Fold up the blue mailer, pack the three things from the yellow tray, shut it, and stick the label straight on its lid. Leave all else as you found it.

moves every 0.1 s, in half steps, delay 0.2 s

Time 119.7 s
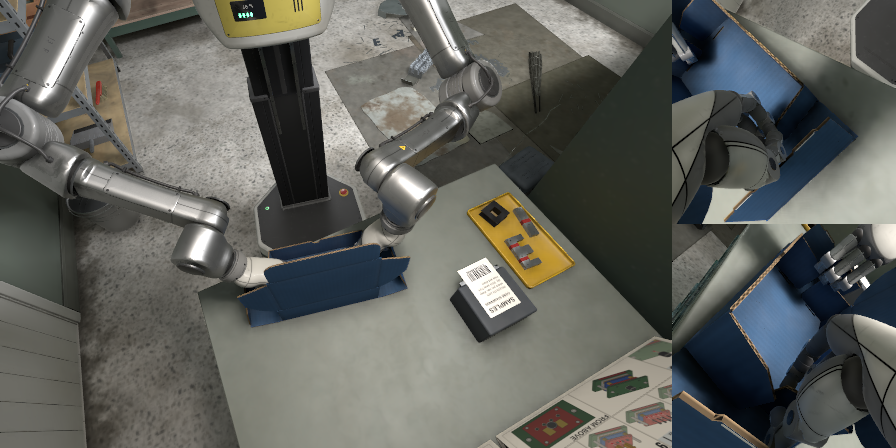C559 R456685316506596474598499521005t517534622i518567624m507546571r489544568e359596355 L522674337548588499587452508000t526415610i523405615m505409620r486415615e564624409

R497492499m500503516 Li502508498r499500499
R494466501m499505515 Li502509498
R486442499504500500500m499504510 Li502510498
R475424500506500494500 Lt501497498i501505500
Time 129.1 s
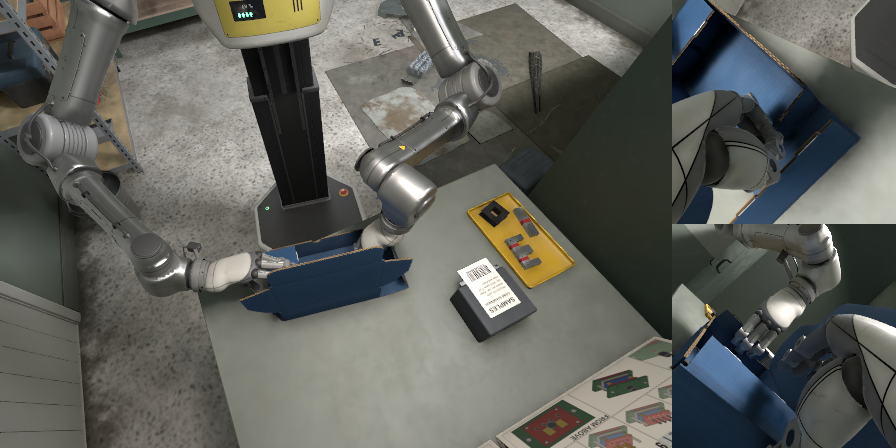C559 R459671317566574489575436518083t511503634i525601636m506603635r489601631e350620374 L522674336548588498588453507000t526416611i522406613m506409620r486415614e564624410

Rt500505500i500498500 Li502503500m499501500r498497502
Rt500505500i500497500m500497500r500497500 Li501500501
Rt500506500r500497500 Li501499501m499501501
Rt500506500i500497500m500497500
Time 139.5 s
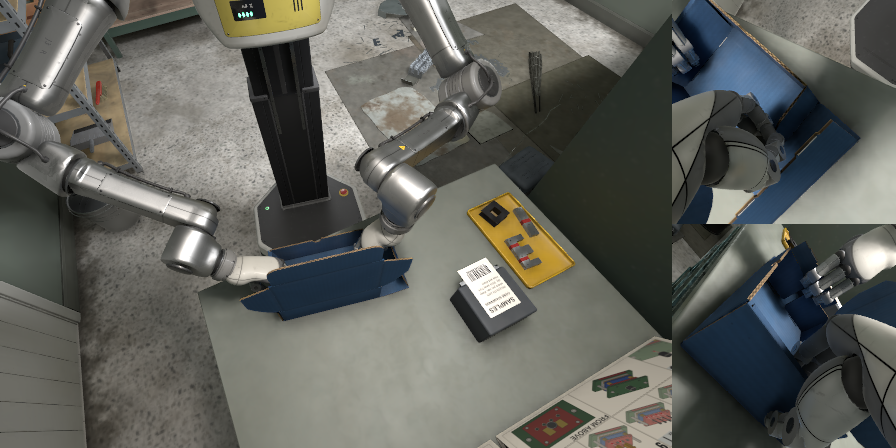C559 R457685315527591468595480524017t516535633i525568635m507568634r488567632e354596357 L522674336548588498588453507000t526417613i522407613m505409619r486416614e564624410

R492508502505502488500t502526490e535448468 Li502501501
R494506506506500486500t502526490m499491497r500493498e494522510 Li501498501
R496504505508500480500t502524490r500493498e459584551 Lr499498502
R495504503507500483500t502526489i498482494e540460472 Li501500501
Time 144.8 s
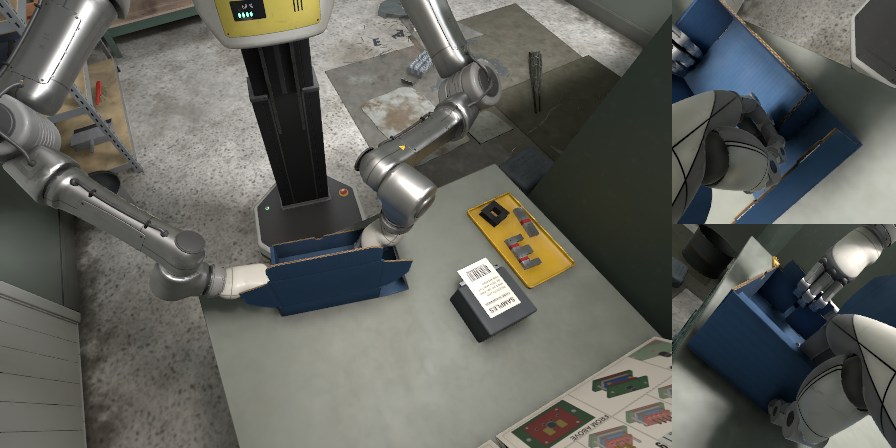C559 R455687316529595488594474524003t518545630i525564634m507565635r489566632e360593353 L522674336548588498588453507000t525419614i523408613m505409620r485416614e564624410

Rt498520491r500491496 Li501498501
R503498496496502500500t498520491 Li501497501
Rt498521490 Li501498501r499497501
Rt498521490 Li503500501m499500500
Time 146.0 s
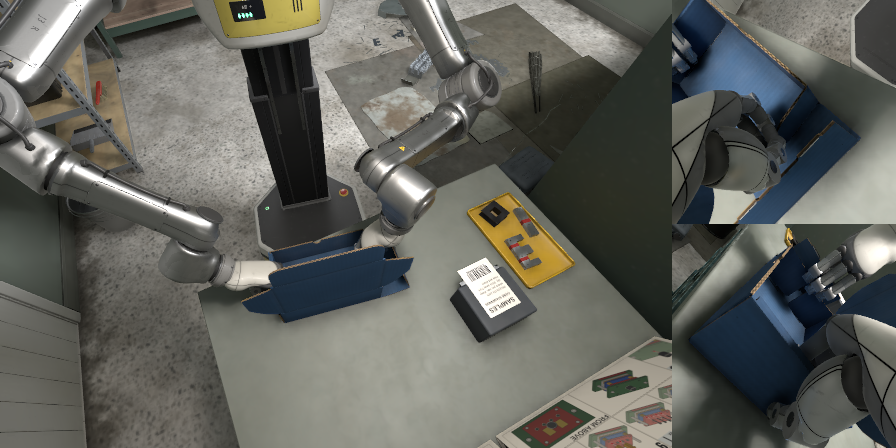C559 R456686314521592468596487525005t517542632i525562634m506563634r489564631e371575345 L522674336548588499588452507000t525420615i523409613m505409620r486416614e564624410

R506498503496500514500i501502500m500502500r500503500 Li501497501r499497502
R506500503496500514500t500502499i500502500m500502500 Li501496501
R506500503496500514500t500501499i500502500m500503500r500503500 Li501498501m500500501
R506500503484500508500e562474492 Li502500501
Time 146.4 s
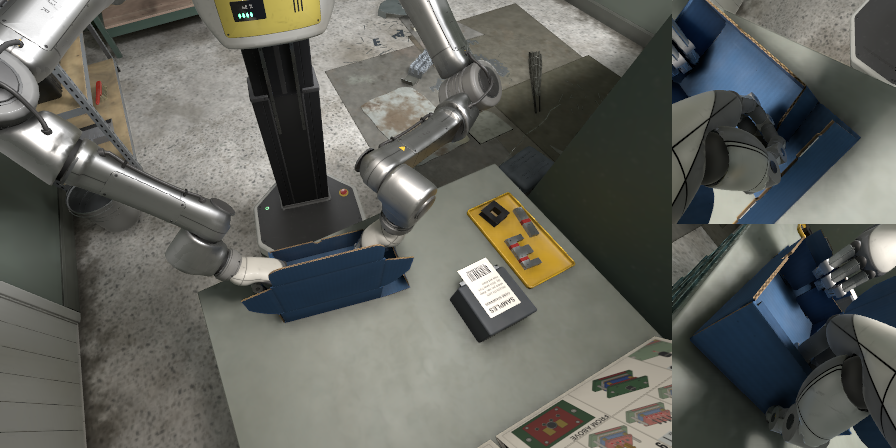C559 R456686314512592464597497525010t517539632i526564634m506566634r489567631e384564341 L522674336548588499588452507000t525418614i522407613m505409619r486415614e564624410

R506498499465498503500 Li503502501
R505498497454496499500 Li503503501
R505498497452496499500t501503499 Li503504501
R504500495452496499500e534522500 Li503505500r498497501
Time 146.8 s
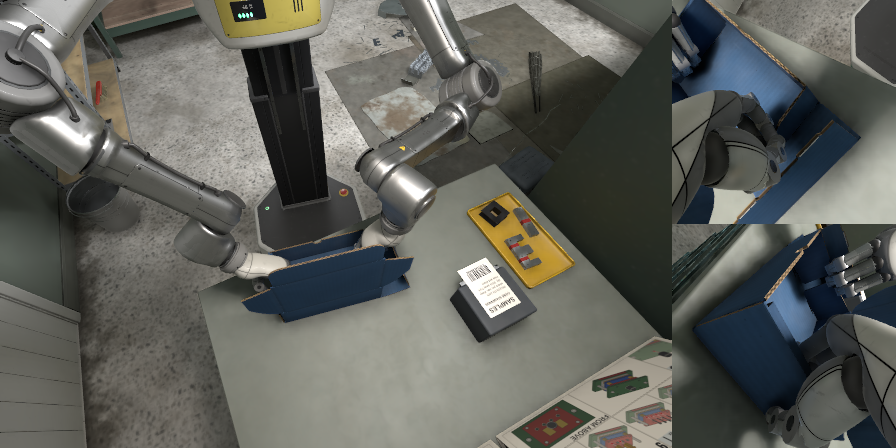C559 R457685313512581443596504526012t517539632i526566634m506568634r489569632e396560340 L522674336548588499588452507000t525419614i523408613m505409620r486415614e564624410

R504502495450498499500e503544501 Li502505500
R505504497453498500500t501503499e474562502 Lt501495496i502506500
R504504495456498498500e462566505 Li501499501
R503506496470498498500t501504499e463558506 Li501497501r498497502
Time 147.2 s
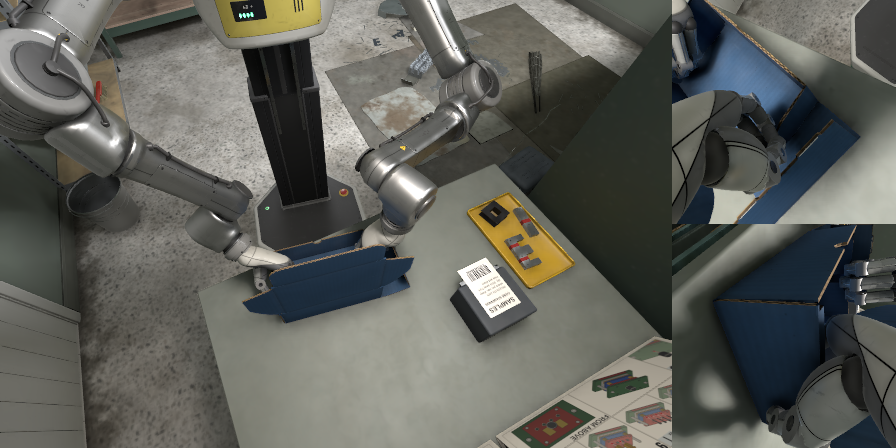C559 R458685310513558420596512525011t517539631i526566634m506568634r489569632e397567340 L522674336548588499588452507000t525420615i523409613m505409620r486416614e564624410

R502510499481498499500
R501516502487496498500e479542507
R499520503486496496500t499495502i499501500m500501500r500498500e475550509 Li502500501m500501500
R499526503484496495500t499499501i499499500m500499500r500495500e476556510 Li502502501
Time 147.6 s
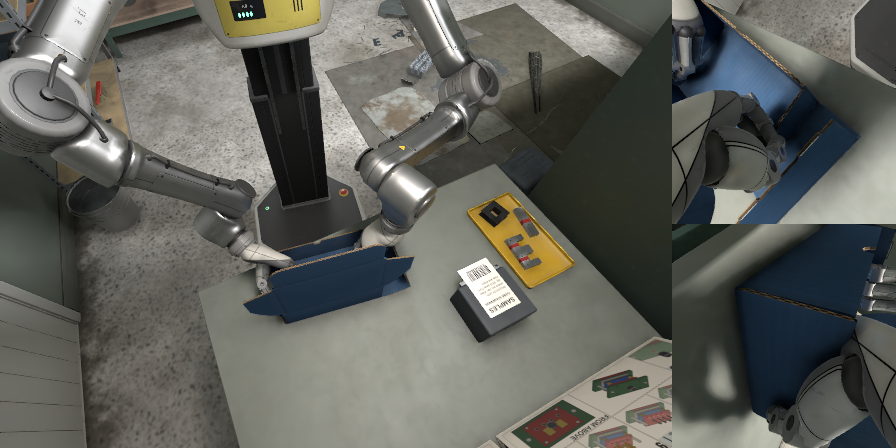C559 R458684310514550414596514524011t517539632i526566634m506568634r489569632e392573341 L522674337548588499588452507000t525418614i522407613m505409620r485415615e564624410

R496530502482496496500t500505499i498496499m500498500 Lt501496496i502503501r499498501
R494530501t499497501i500503501m500501501r500502500 Li503504500
Ri500504501 Li503505500
R493528499481498494500t499496501 Li503505500m500499500
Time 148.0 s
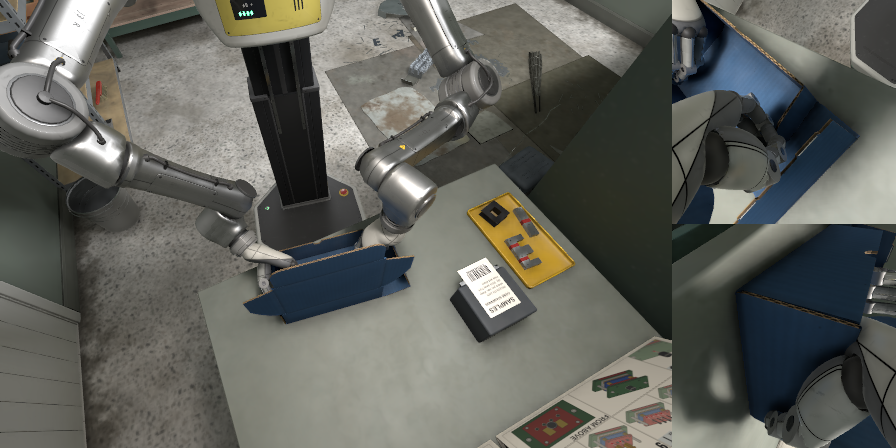C559 R459685310515550414596514525016t516534634i524566635m506568635r489566632e390575341 L522674337548588498588452507000t525419615i523408613m505410620r485415614e564624410

Li503506500m500499500
Rt500499501 Li502501501
Li501497501
R492522498482496496500 Li501496501
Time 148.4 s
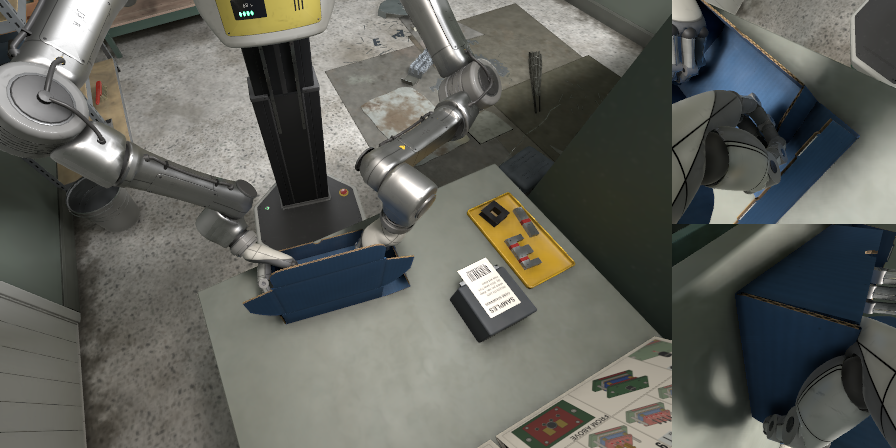C559 R459685310514550415596514524022t515531635i525568635m506569635r489569632e390575341 L522674337548588498588452507000t525420615i523409613m505409620r485415614e564624409

R494510497489498497500t500501500 Li501498501
R496498493499498498500 Li503500501
R496488493509496500500t500502499 Li503501501
R498482496521494500500 L500508504i503503501
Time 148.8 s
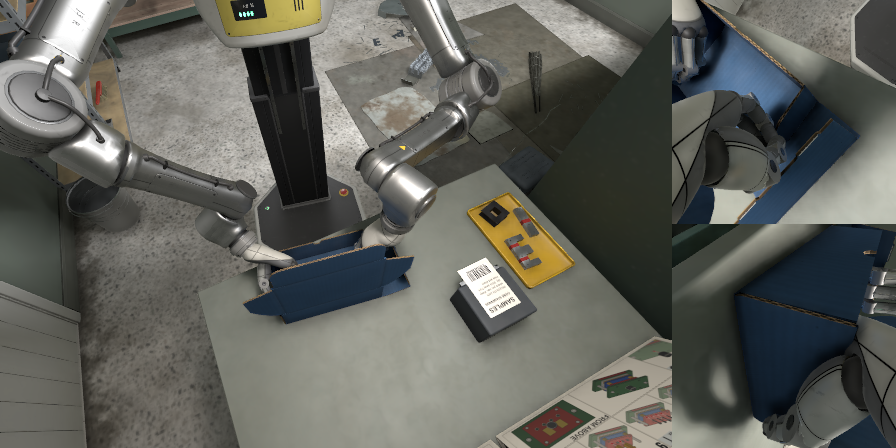C559 R459685310514553416596514525021t515531635i525568635m506569635r489569632e390573341 L522675336548588498588453507000t525419614i523407613m505409620r486415614e564624409

R499488507538494503500 L495502503i502504501r499498502
R498494510550494505500 L489490501i502504501
R496498509555494505500 L487468500i501500500
R494498510555494505500t500502500i500498500m500497500r500496499 L491450500500500500500i501499500
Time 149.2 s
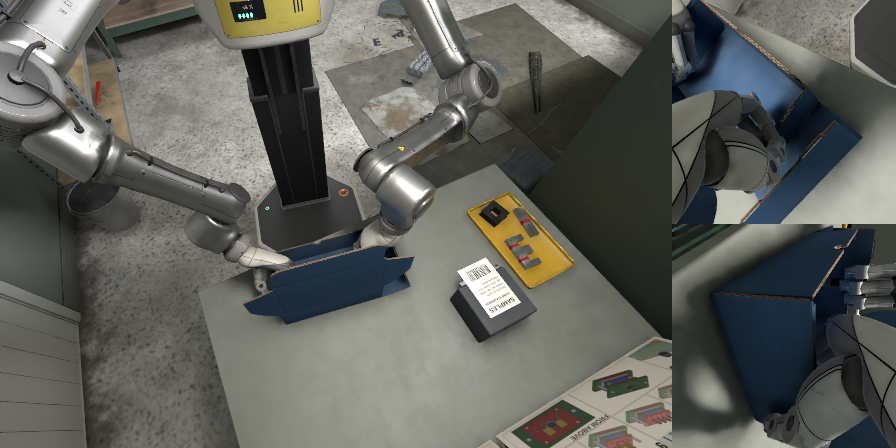C559 R458684311515572432594510532019t516533634i525568635m506569635r489569632e389564340 L521674336549587499587452506000t525419615i524407614m505409620r485414616e563624409

R494498510550492505500t501504500i500496500m500495500r500494499 L498444501497498506500i500498500r500501499
R494500510541492505500i500496500m500495500r500494500 L507452501495496516500r501502498
R497504506524492503500t501504500i500495500m500495500r500495500e472540506 L513466500491492530500i500499500
R499504503508492502500t501503500i500495500m500495500r500495500e476536506 L521478500485490540500
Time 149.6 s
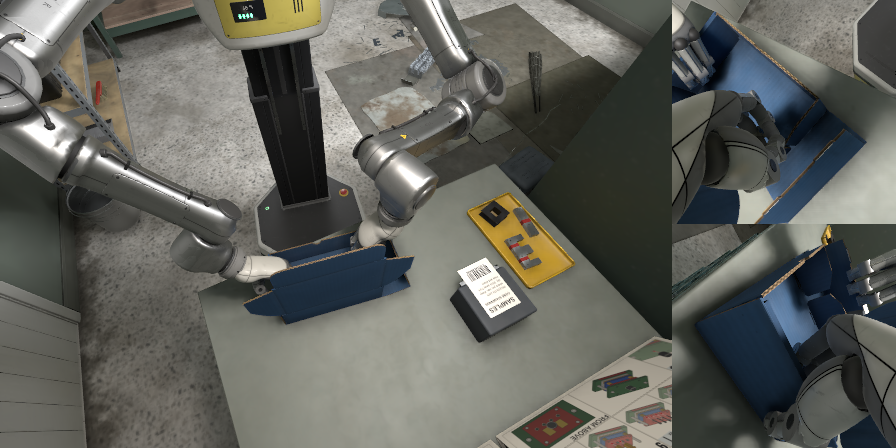C559 R457685313515591462592501538012t516536634i525565635m506565635r489563631e383565341 L520664336544590498589456508000t526417613i524404613m505409620r485415615e566621408

R499506503501492502500t500501500i500495500m500495500r500495500 L523484501482490543500t501497497i501499500
R502502504500492500500t500498500i500500499m500495500r500495500 L523484501483490545500
R499502503499496498500t500501500i500499500r500496500 L521486500483490545500t501497497
R499502503t501512497i499494498m500498499 L521488500484490542500
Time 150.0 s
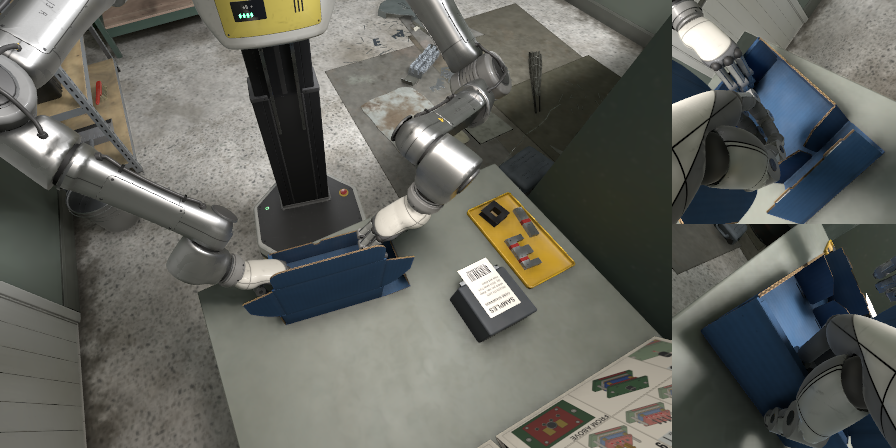C559 R457686314516593467590500544008t516536634i525562635m506558636r489557631e378570342 L523659335512599489598490519000t526416612i525402613m505409620r486416614e572625420

Rt503526491i498486496m500496497 L519490501487490539500i500501500
Rt504535484i497481492m500492495r500495498 L516492500487492532500
Rt504533485r500494497 L512494501492494523500t501497498
R499500503t504533485i496481492m499491496 L505496502496496514500
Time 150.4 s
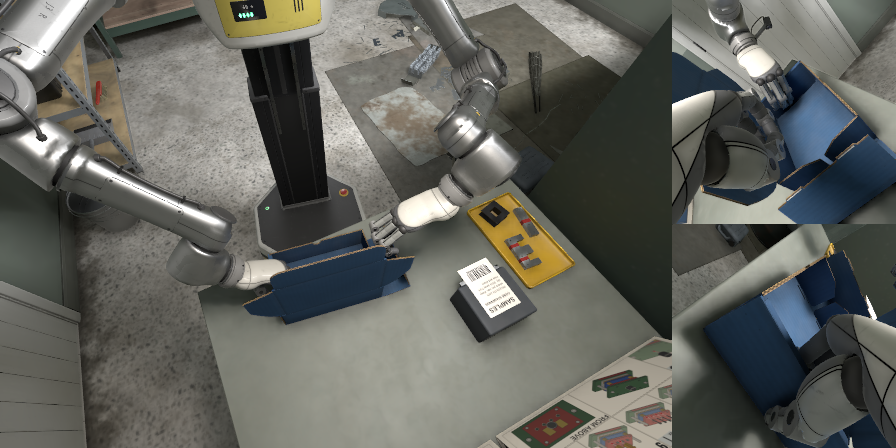C559 R457686313516593466590500544004t517539634i525560636m507558635r489556632e378570343 L526657334488597479595517525000t526416612i525402613m505409620r486416614e574629431

Rt504532485i496481491
Rt504533485 L498498501498500501500
Rt504532485i499480491
Rt503532485r500496498 L499500503
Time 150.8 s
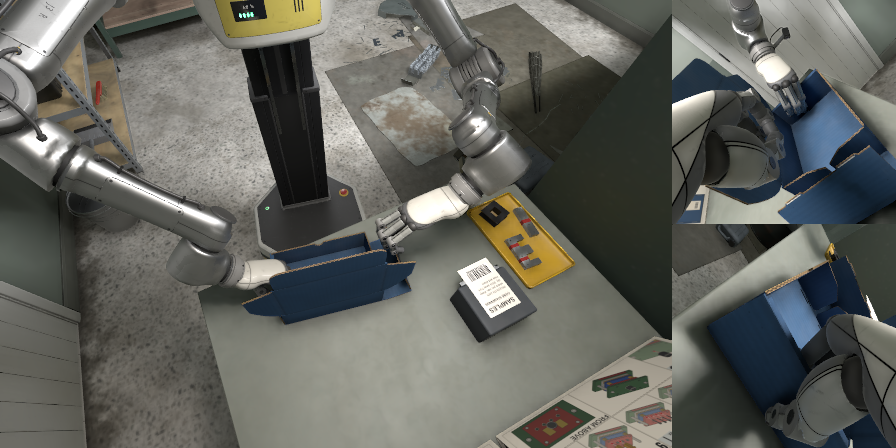C559 R457686314516593466590500544003t517540634i523561635m506558635r488555631e378570343 L527657334484596478594521526000t526415612i525402613m505409620r486416614e574631433

Rt503532485 L499500503t499502501i500501501
Rt503532485m500491495 Lt498509507i500494510m500498503r500499501
Rt503532485 Lt491541522i499490520m500496506r500494507
Rt503532485 Lt485576523i500485518m501485513r501484514
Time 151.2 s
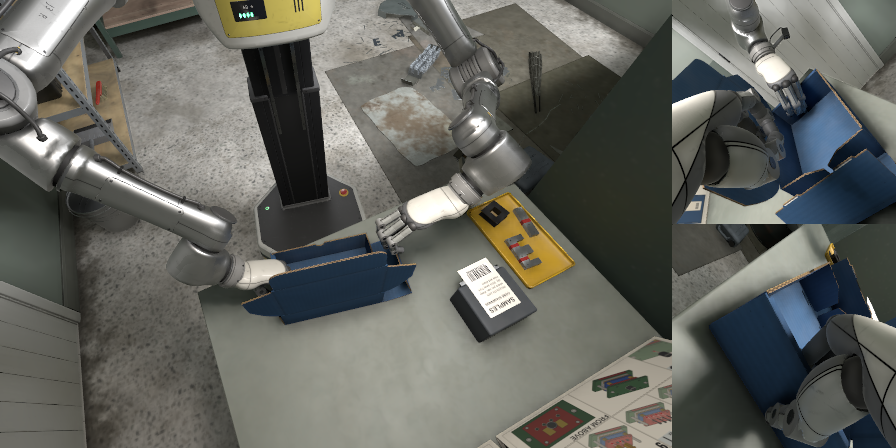C559 R457686314516593466590500544003t517540634i521561635m506558635r488555631e378570343 L527657334484596478594521525000t526418614i525400616m505408621r486415614e574631433

Rt503532485 Lt486582511i500489508m501485511r502476514
Rt502532485 Lt491559499i500497502r503479509
Rt502532485 Lt496529494m500493503
Rt502532485
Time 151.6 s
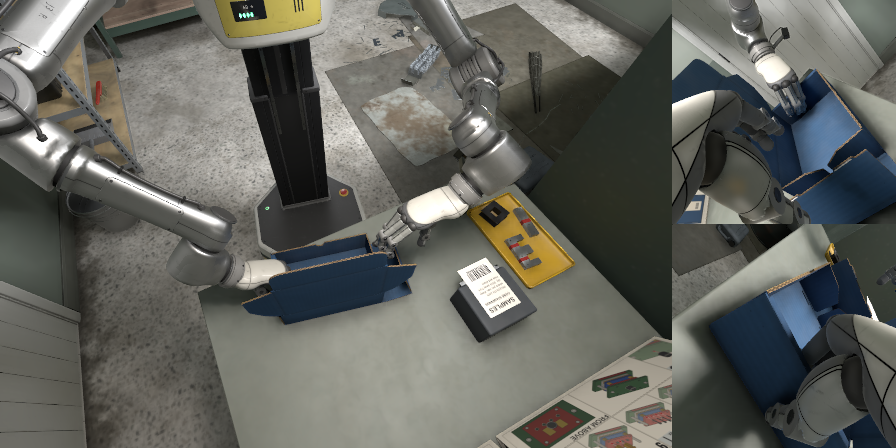C559 R457686314516593466590500544003t517540634i521561635m506558635r488555631e378570343 L527657334485596478594521525102t509506634i525386634m506391634r488388631e574631433

Rt502532485 Lt500503499i500501500m500497501
Rt502532485 L494510501498500501500t500498501i500503501m500501500r500502500
Rt501532485 L480540497494502506500
Rt501532485 L469566494487502509500
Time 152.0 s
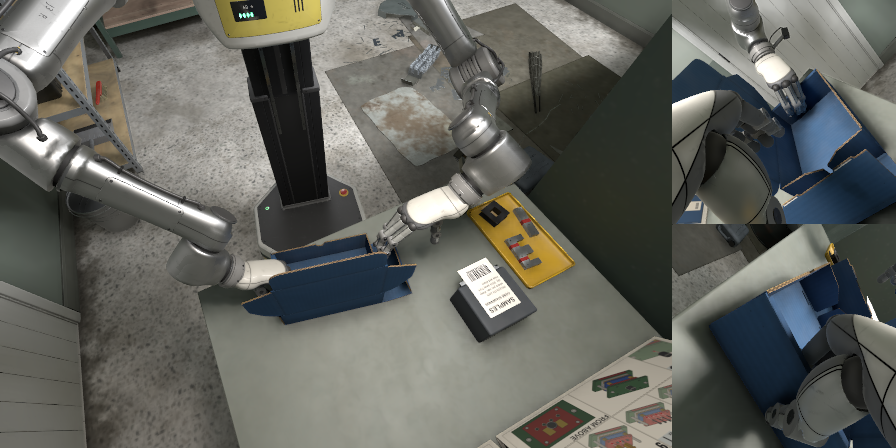C559 R457686314516593466590500544003t517540634i521561635m506558635r488555631e378570343 L526658334484596477594521525104t509512632i525387634m506388635r489387631e574631433

Rt501532485 L464576492485502510500e452546512
Rt501532485 L469576494487502509500t500499500
Rt501532485 L480572497492502506500t500499500i500501500
Rt501532485 L488566499
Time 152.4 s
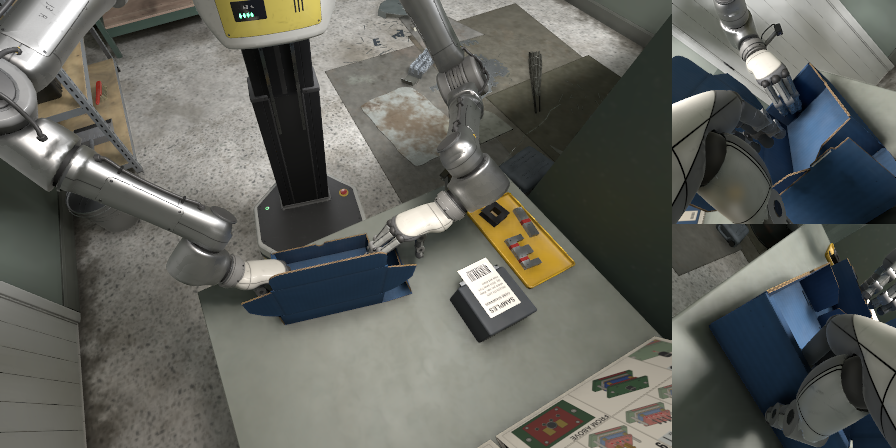C559 R457686314516593466590500544003t517540634i521561635m506558635r488555631e378570342 L519674332477592469593531521104t509509633i525388635m506389635r489389631e566639436

Rt500531486 L491552500
Rt500531486 L486536499
Rt500532485 L483512498
Rt500532485 L481490499
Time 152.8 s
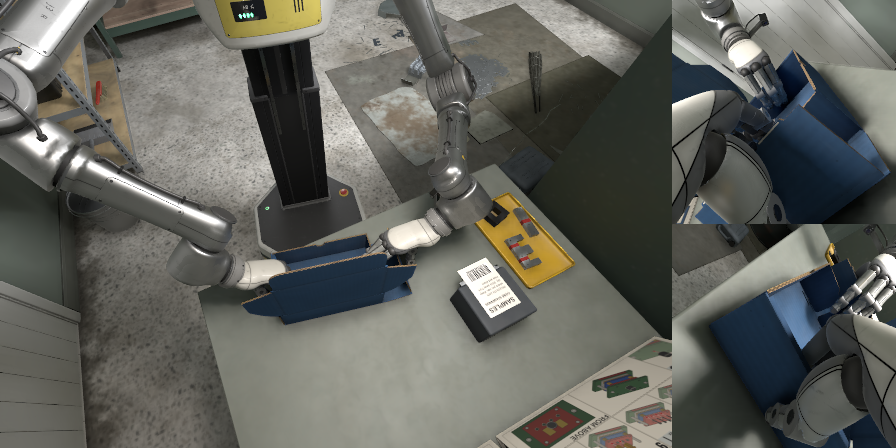C559 R457686314516593466590500544003t517540634i521561635m506558635r488555631e378570342 L517685331476592469593531520103t509509633i525389635m506389635r489389631e561642436

Rt500531485 L483476498
Rt499531486 L483470498498500501500t500498501i500503501m500503500r500503500
Rt499531486 L480464497498500505500t500492502i500504501m500501500r500506500
Rt499531486 L481464499498500510500t501484503i500508502m500503500r500506500
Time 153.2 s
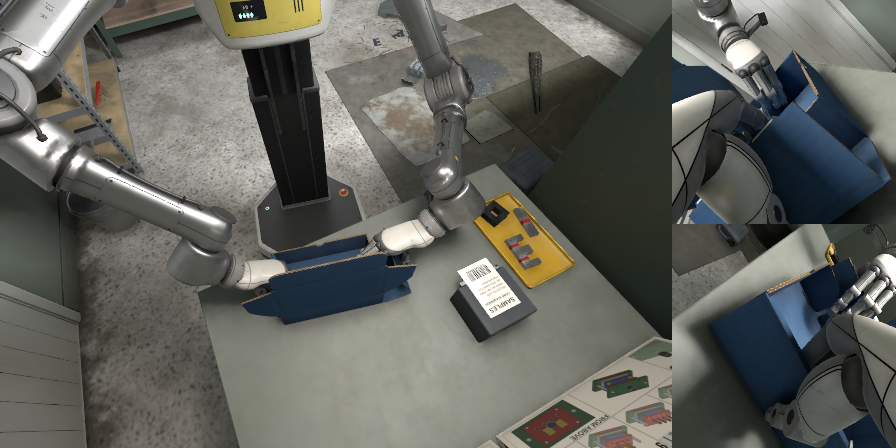C559 R457686314516593466590500544003t517540634i521561635m506558635r488555631e378570342 L514681330476592468593531521104t509511633i525390635m506390635r489389631e561642435

Rt499532485 L486474499498500513500t501475504i500510502m500504501
Rt499532485r501497499 L488482499498500513500t500475503i500510502m500505501
Rt499532485 L490486498498500513500t500469500i499514501m500508500
Rt498532485 L491486500496500514500t500474499i499512501m500506500
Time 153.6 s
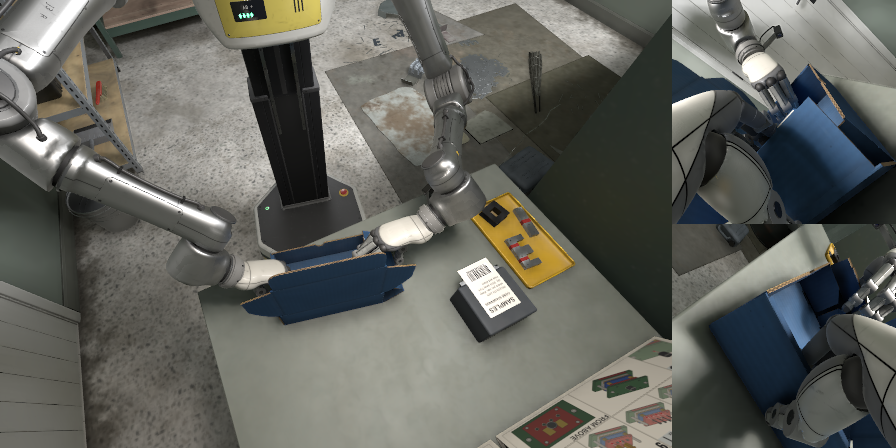C559 R457686314516593466590500544003t517540634i521560635m506558635r489555631e378570343 L511675330469589467590539520076t512490637i524402638m506395636r489395631e560642435

Rt498532485m500492496r500496498 L493488499496500514500t499479498i499511500m500506500r500502500
Rt498532485 L491488500497500515500t500476497i500511500m500504500r500503500
Rt498532485 L488490499497500515500t500474496i500512499m500504500
Rt498532485r500497499 L489490501495500516500t500475496i500510499r500503500
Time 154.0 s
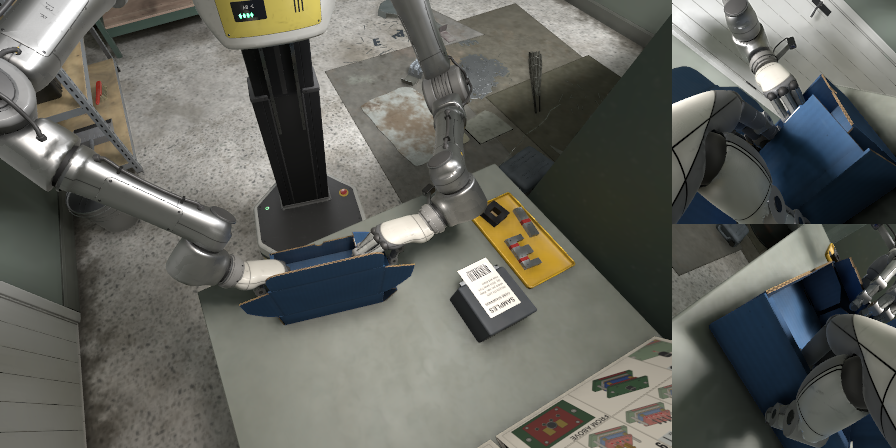C559 R457686313516593466590500544003t517539634i521560635m507558635r489554631e378570343 L510672329461585465586548520070t512490636i524405637m506402636r489397631e559643436

Rt498532485 L489492501495502516500t500480497i500507499r500503500
Rt498532485 L491494500497502515500t499484498i500505500m500499499
Rt497532485m499492496 L491494500498502513500t499489499i500502500m500497499
Rt497532485 L491496500497500511500t499495500i500499501m500495500
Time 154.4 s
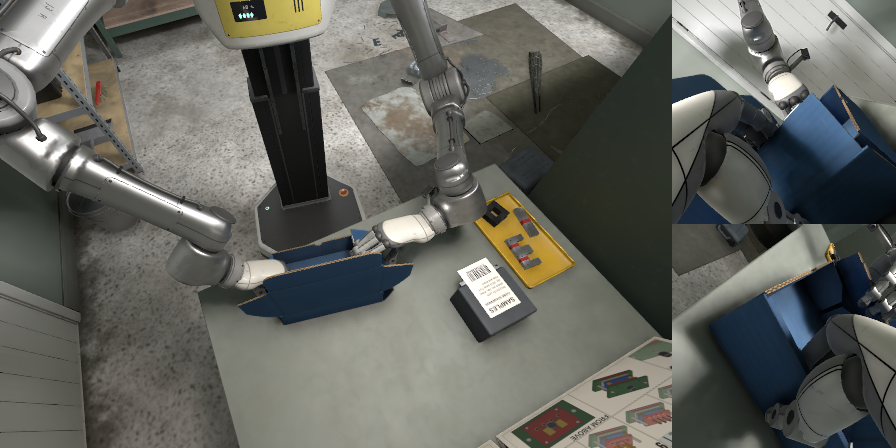C559 R457686313516593466590500544003t517539634i521560635m507557635r489554631e377570343 L508671329454581463581555519071t512491635i525405636m506404636r489399631e558645436

Rt497532485 L492496502497500511500t499498500i500497500m500495500r500501500
Rt497532485 L494498501498502510500t499500500i500497500m500496500
Rt497532485 L496498500498502508500t499497500i500499500r499500500
Rt497532485 L496498500497500506500t500490500i500504500m500501500r500503500
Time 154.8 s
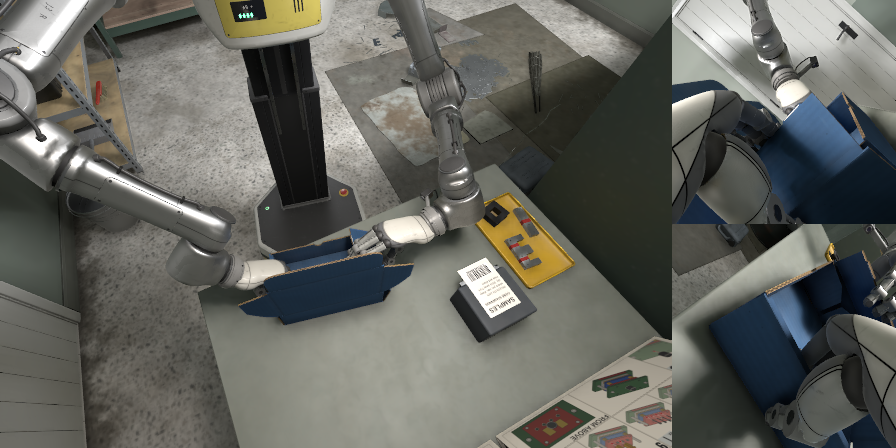C559 R457686314516593466590500544003t517539634i521560635m506557635r489554631e378570343 L507670329449577462578560518079t511495634i525401636m506398635r489400631e556646436

Rt497532485 L496498502498500505500t501476499i499511500m500505500r500504500
Rt496532485 Lt501467497i499516500m500508500r500506500
Rt496532485 L498500501499500503500t501468497i499513500
Rt496532485 L498500501499500503500t502463494i499517499m500510499r500507501
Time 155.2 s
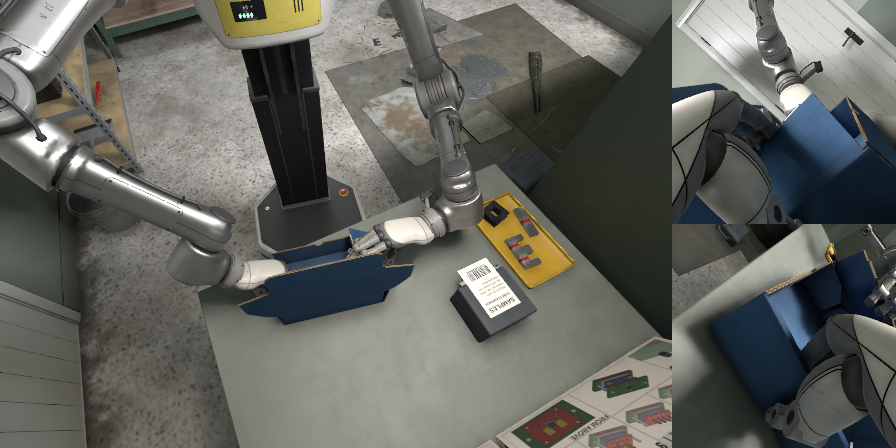C559 R457686314516593466590500544003t517539634i521560635m506557635r489554631e378570343 L507670328446575461576563517074t511494634i524405636m506402635r489400631e555646436

Rt496532485 L496500502t502463494i499517499
Rt496532485 Lt502464494
Rt496532485 L496500500t502469496i500511499m500501500r500504500
Rt496532485 Lt501478498i500506500m500497500r500502500
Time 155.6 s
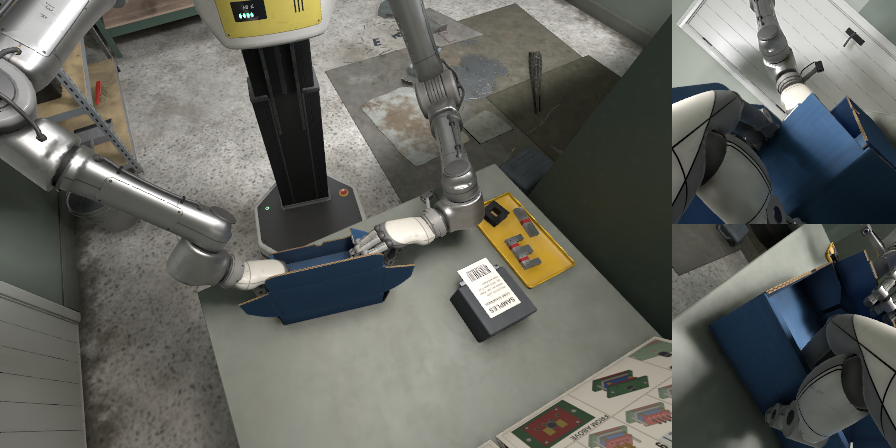C559 R457686313516593466590500544003t517539634i521560635m506557635r489554631e378570343 L507670328446575461576563517067t511494634i524408635m506412634r489402632e555646436

Rt495532485 L496502502t500484500i500502501m500495501
Rt495532485m499493497 Lt500489500i500500501m500494501r500501500
Rt495532485 Lt500491500i500501500
Rt495532485 L498498501t500491500m500497500
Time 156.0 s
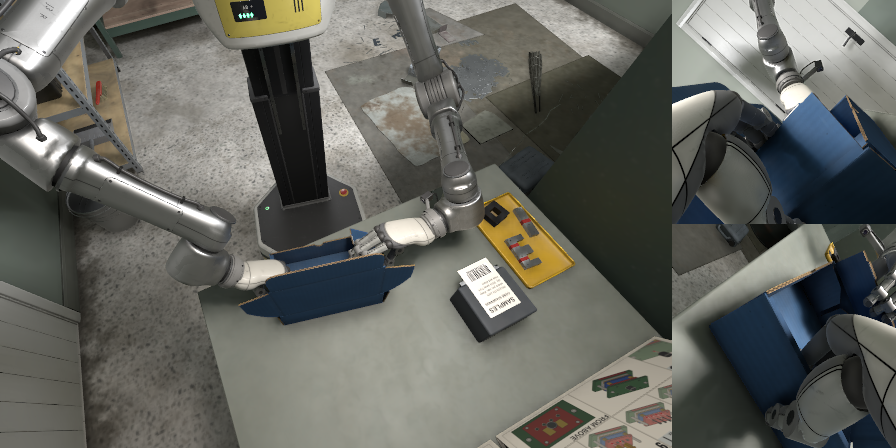C559 R457686313516593466590500544003t517539634i521560635m506557635r489554631e378570343 L507671328446575461575563517073t511495634i525406636m506407635r489401631e555646436

Rt495532485r500496498 L498498501499500503500t500486500i500505500m501500500r500502500
Rt495532485 Lt500482500i500506501m500502500r500503500
Rt495532485 Lt500482500
Rt495532485r500497499 Lt501481499i500507500m500503500
